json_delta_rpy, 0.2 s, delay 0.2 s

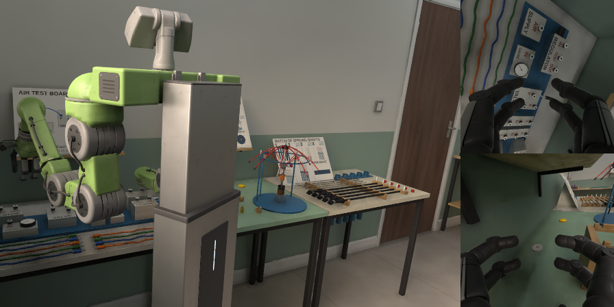R 438 -644 102, -14 -98 -14, -99 15 -4, 47, tips 18 -32 131, 18 31 130, -18 32 131, -18 -32 130. L 555 114 246, 37 -7 -93, 91 -16 37, 40, tips 18 28 147, 18 -28 146, -18 -28 147, -18 28 146. Base. Camera -655 807 639, 48 -85 -22, -86 -50 7

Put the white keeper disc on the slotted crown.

{"right": {"position": {"x": -5.2, "y": -27.9, "z": -25.0}, "rotation": {"roll": 4.3, "pitch": 0.2, "yaw": -0.8}, "grip": 0.38}, "left": {"position": {"x": 0.1, "y": -0.3, "z": 0.0}}}
